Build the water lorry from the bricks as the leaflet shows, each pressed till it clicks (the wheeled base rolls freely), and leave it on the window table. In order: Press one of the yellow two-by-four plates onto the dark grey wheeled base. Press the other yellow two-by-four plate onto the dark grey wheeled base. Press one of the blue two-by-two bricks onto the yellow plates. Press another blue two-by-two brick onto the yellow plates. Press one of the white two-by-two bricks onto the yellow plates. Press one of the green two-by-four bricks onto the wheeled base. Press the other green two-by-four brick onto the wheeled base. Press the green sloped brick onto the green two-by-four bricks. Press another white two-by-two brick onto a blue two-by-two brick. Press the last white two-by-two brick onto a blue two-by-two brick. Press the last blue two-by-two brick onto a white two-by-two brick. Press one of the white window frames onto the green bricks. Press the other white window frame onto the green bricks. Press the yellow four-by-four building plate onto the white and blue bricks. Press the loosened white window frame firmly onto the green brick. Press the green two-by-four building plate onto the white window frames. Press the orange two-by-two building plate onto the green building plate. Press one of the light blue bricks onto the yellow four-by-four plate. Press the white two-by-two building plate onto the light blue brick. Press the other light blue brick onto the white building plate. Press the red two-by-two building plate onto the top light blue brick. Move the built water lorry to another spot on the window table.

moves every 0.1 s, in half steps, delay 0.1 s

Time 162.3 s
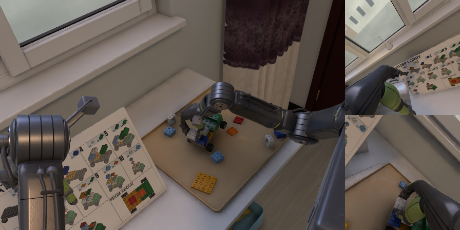C543 R501690433500600499421500562025t515525624i523565626m506566624r490543556l478542551e588678417 L431619334501600500584499446096t515512623i521394624m504394625r487393622l472396602e462610258

hold
hold
hold
R502500500t503529490i498483494m499487495
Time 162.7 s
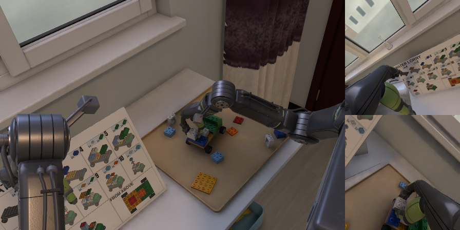C543 R502690433499600499421500562025t515525624i523565626m507566624r490543556l478542551e588678417 L431619335501600500584499446096t515512623i521394624m504394625r487393622l472396602e462610258

Rt501510498i500494499m500495499
R502498500t500499500i500501500m500501500
Rt500497500i500503500m500503500
R506494495502496498500t500495500i499505500m500505500
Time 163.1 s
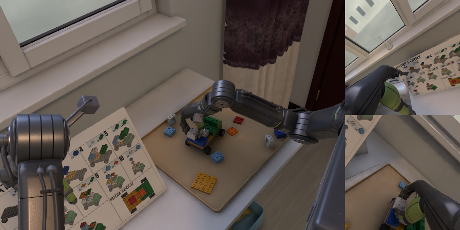C543 R501689433499600498421500562029t515524625i523567626m507568625r490543556l478542551e588678417 L431619335501600500584499446096t515512623i521394624m504394625r487393622l472396602e462610257

R511490493504494498500t500493500i500510499m500509500r500499504l500498504
Rt500496500i500508499r500499503l500499503
Rt500499500i501503499r500498507l501498506
Rm500498500r500499504l501500503
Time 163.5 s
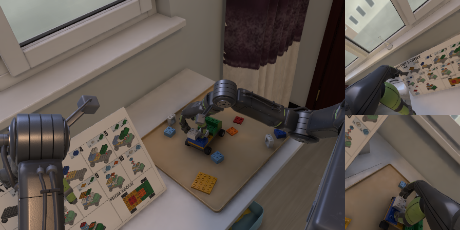C543 R503688432500600500420500560043t515518624i523576625m507576625r490542559l478541554e589678417 L431619335501600500584499446096t515512623i521394624m504394625r487393622l472396602e462610257

Rm500497500l500500503
Rt500506500i500495500m500495500r500500504l500499503
Rm500495500
Ri500495500m500495500l501499502
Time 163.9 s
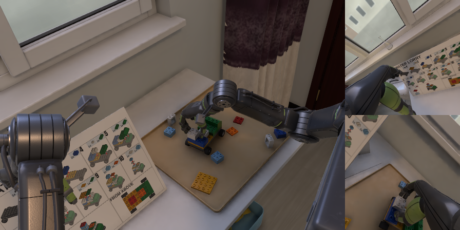C543 R503688432500600500420500560037t515521625i524573625m507573625r490541564l478539558e589678417 L431619335501600500584499446096t515512623i521394624m504394625r487393622l472396602e462610257

Rt500504500i500495500m500495500
Rt500504500i500495500m499500500
Rt500502500i500495500m500501500
Rt501507498i499497499m500496499
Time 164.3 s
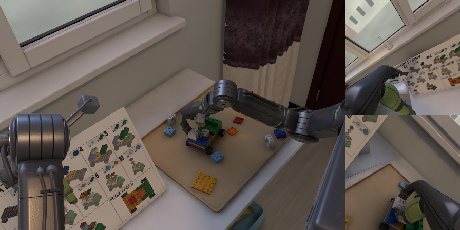C543 R503688432500600500420500560029t515525625i524568626m506570625r490541566l479539559e589678417 L431619335501600500584499446096t515512623i521394624m504394625r487393622l472396602e462610257

Rt502521493i498490497m500489496r500500498l500501498
Rt504533487i498484495m499483494r500500497l501500497
Rt504535486i498482494m499483493
Ri498481494m499482493r500500497l501501498
